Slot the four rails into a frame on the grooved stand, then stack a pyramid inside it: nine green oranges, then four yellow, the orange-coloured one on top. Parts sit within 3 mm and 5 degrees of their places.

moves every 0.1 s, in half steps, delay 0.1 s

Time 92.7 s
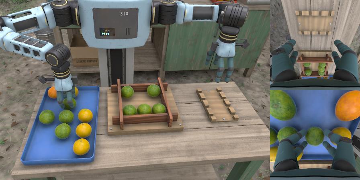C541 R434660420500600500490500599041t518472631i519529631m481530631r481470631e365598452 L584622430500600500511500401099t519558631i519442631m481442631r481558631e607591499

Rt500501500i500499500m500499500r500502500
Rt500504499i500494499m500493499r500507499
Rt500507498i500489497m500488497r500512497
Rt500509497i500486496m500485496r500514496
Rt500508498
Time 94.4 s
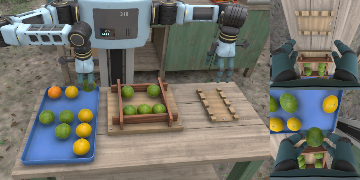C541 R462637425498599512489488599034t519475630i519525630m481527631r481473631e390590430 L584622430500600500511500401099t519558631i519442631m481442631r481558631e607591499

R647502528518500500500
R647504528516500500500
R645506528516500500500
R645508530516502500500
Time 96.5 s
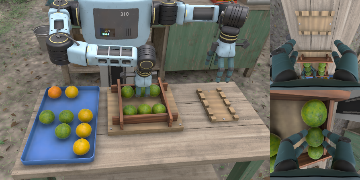C541 R510654436496595532490468594037t519474631i519527631m481529631r481471631e436599424 L584622430500600500511500401099t519558631i519442631m481442631r481558631e607591499

R488450481t500489500i500510500m500509500r500491500
R463440463496500499500t500491500m500507500r500493500
R433440450492500500500
R401458445488500499500
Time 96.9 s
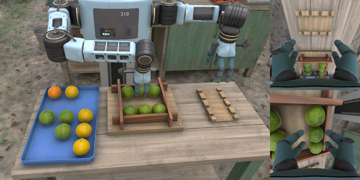C541 R508647432497595531490469594055t519464631i519535631m481536631r481464631e434596424 L584622430500600500511500401099t519558631i519442631m481442631r481558631e607591499

R379482445484500498500
R367500446484500498500
R362508449484500498500
R362512449484500500500
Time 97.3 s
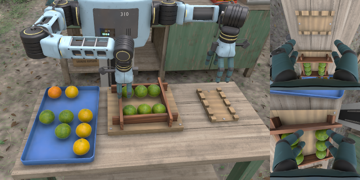C541 R489644422498597523490477597057t519463631i519537631m481537631r481463631e417593422 L584622430500600500511500401099t519558631i519442631m481442631r481558631e607591499

R362514449484500500500
R360514449484500500500
R360514449482500500500
R360514449482500500500
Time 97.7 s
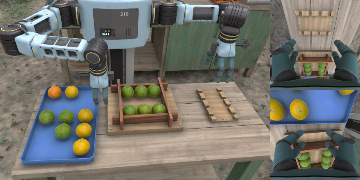C541 R467646414499599514490486598058t519463631i519537631m481537631r481463631e397593427 L584622430500600500511500401099t519558631i519442631m481442631r481558631e607591499

R362514449482498500500
R366512450484498498500
R377514454486500499500
R405520465490500500500
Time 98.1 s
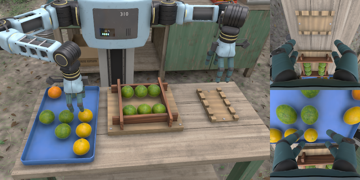C541 R446648405500600504489496599058t519463631i519537631m481537631r481463631e379594436 L584622430500600500511500401099t519558631i519442631m481442631r481558631e607591499

R435528478491500502500
R466526488
R484520497
hold
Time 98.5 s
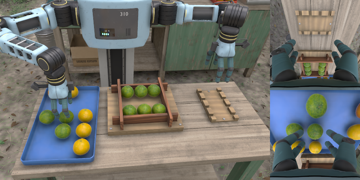C541 R435652401500600500489500599058t519463631i519537631m481537631r481463631e372595443 L584622430500600500511500401099t519558631i519442631m481442631r481558631e607591499

hold
hold
hold
R502512502t500505500i500495500m500495500r500505500
R503526505
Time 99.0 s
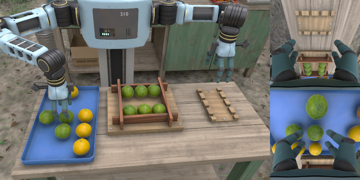C541 R435653401500600500489500599057t519463631i519537631m481537631r481463631e371596443 L584622430500600500511500401099t519558631i519442631m481442631r481558631e607591499

R503538505t500505500i500495500m500495500r500505500e503504497
R501542504t500505500i500495500m500495500r500505500e503504497
R500534502t500505500i500495500m500495500r500505500e502506498 Le498500500
R500524502t500504500i500495500m500495500r500505500
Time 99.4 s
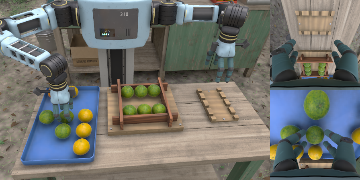C541 R436659401500600500489500599045t519470631i519531631m481531631r481469631e372596443 L584622430500600500511500401099t519558631i519442631m481442631r481558631e607592499

Rt500504500i500495500m500495500r500505500
Rt500501500i500499500m500499500r500501500
Rt500504500i500494499m500494499r500506499
Rt500507498i500489497m500489497r500512497
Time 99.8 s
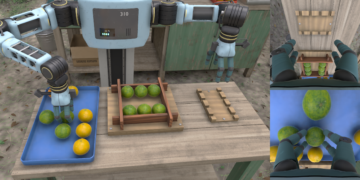C541 R436660401500600500489500599040t519472631i519529631m481529631r481471631e372597443 L584622430500600500511500401099t519558631i519442631m481442631r481558631e607591499

Rt500508498i500486497m500486497r500514497
Ri500487497m500487497
R498492502
R498470502
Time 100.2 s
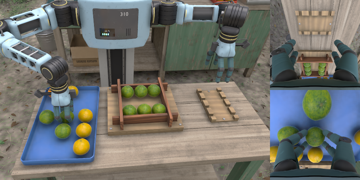C541 R436661401500600500489500599036t519474630i519526630m481527631r481474631e372597443 L584622430500600500511500401099t519558631i519442631m481442631r481558631e607591499

R502438502
R511404506
R534390512
R566394519
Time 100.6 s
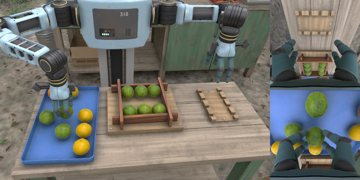C541 R436651401500600500489500599036t519474630i519526630m481526631r481474631e372595443 L584622430500600500511500401099t519558631i519442631m481442631r481558631e607591499

R598420528
R622452533e583474439
R635480538e596480437
R641496539
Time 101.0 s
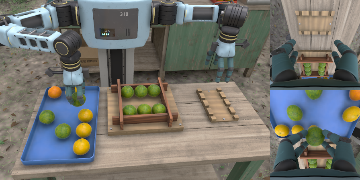C541 R452639405499600500489500599036t519474630i519526630m481526631r481474631e380590436 L584622430500600500511500401099t519558631i519442631m481442631r481558631e607591499

R643504540
R643506540
R643508540
R643508540
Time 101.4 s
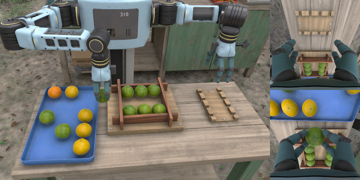C541 R475639411499600500489500599036t519474630i519526630m481526631r481474631e398588427 L584622430500600500511500401099t519558631i519442631m481442631r481558631e607592499

R643508540
R643506540
R643506540
R643506540
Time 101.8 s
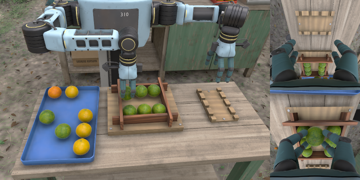C541 R499640417499600500489500599036t519474630i519526630m481526631r481474631e420588423 L584622430500600500511500401099t519558631i519442631m481442631r481558631e607592499

R635518538
R622538533
R595554525
R560560515
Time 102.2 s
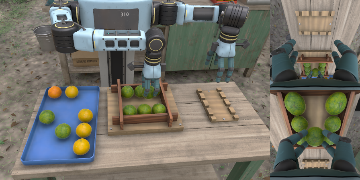C541 R520644423498600500489499599036t519474630i519526630m481526631r481474631e442589426 L584622430500600500511500401099t519558631i519442631m481442631r481558631e607592499

R531556509
R514550503
R506538501
hold
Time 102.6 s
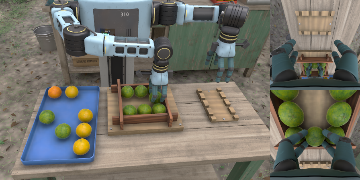C541 R527653424499600500489500599036t519474630i519526630m481526631r481474631e450593429 L584622430500600500511500401099t519558631i519442631m481442631r481558631e607592499

hold
R498502502
hold
hold
hold
